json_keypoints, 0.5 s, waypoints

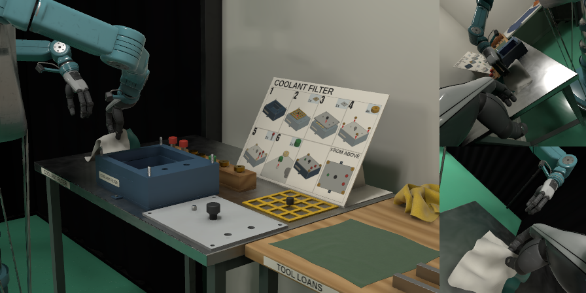R 453 -4 84, 1 2 -100, 6 100 2, 3, tips 14 42 122, 21 59 125, 4 61 125. L 439 228 123, 0 0 -100, -16 99 0, 50, tips 15 -14 124, 22 -79 125, 4 -79 125. Base. Camera -447 -1663 511, 60 76 -24, 79 -62 0
{"right": {"points": [452.0, -5.4, 204.3, 452.0, -15.0, 84.2, 453.4, 7.9, 84.5], "thumb": [13.8, 41.7, 122.2], "index": [21.5, 58.6, 124.7], "middle": [4.1, 60.8, 124.8]}, "left": {"points": [438.8, 228.0, 242.8, 433.0, 262.3, 122.8, 444.3, 193.5, 122.9], "thumb": [14.7, -14.3, 124.3], "index": [21.5, -79.1, 125.3], "middle": [4.1, -78.9, 125.2]}, "base": [0.0, 0.0, 0.000]}

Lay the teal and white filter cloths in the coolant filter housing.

{"right": {"points": [434.5, -16.2, 270.2, 434.4, -24.0, 150.1, 435.3, -4.0, 150.4], "thumb": [17.8, 60.7, 114.0], "index": [20.3, 44.0, 118.7], "middle": [4.4, 53.1, 121.6]}, "left": {"points": [439.0, 228.3, 242.9, 433.1, 262.8, 122.9, 444.6, 193.5, 122.9], "thumb": [14.8, -14.5, 124.3], "index": [21.6, -79.0, 125.3], "middle": [3.9, -79.4, 125.5]}, "base": [0.2, 0.0, 0.000]}
